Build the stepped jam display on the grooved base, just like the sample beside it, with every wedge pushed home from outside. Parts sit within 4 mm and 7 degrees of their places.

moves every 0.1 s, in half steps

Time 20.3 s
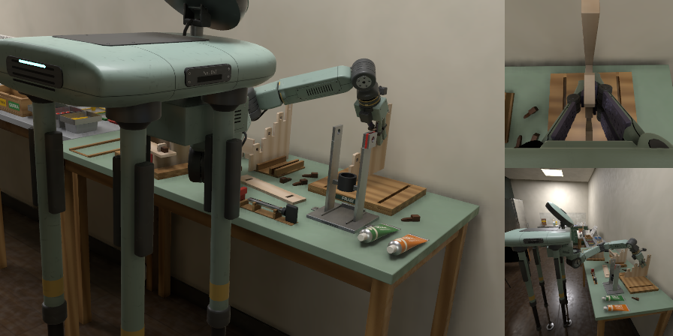C518 R604605672537583543576499435009e495584663

R586510431500500506500
R583514434502498509500
R575520437504498513500e603492459
R558524451506496513500
R533516471505498509500
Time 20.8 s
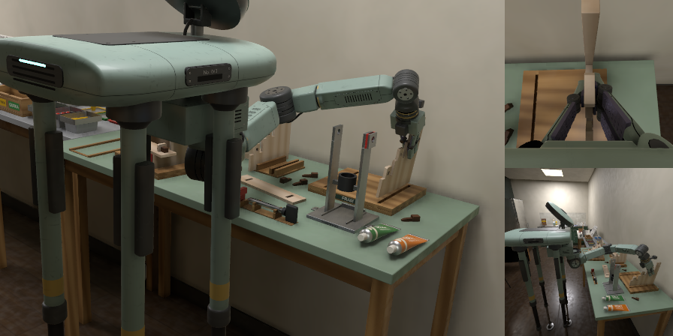C518 R622610657528584546578508437009e520581654

hold
hold
hold
hold
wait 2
R500504500
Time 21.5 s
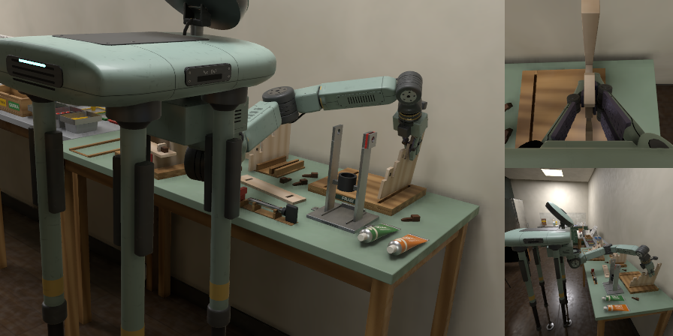C518 R623610656527584547577510438009e522580652

R499510499499500501500
R499512499
R500508500
R503506497
R504504496
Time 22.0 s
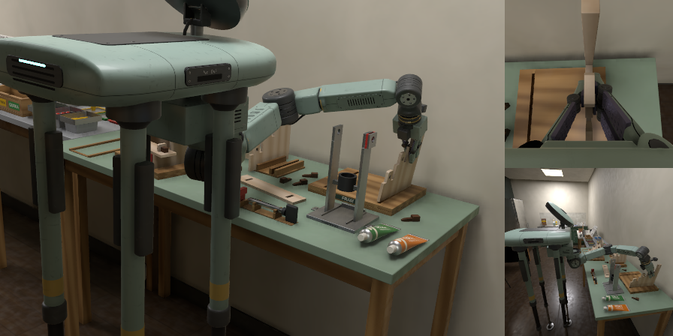C518 R623613656527585546577510437009e522582653

R503502503497500497500
R497502511492500491500
R488504511492500485500
R484506506496500487500
R491504502499500493500
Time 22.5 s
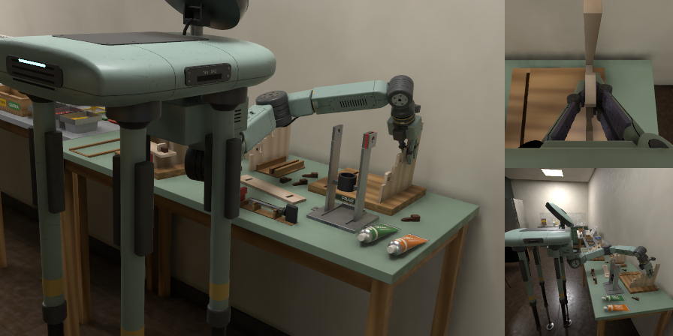C518 R621614657533584543578501437009e517585656

R496502501
hold
hold
hold
R500502500499500499500
R499504501500500497500
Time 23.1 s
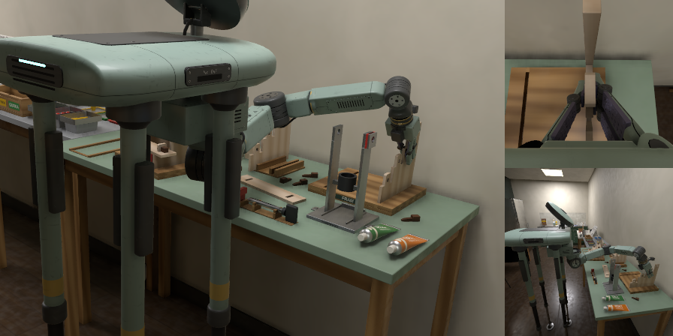C518 R621614657534584542578500437009e516585657

R499504501
R497504500500500497510
R500504500500500497509
R500502500500500500500
hold
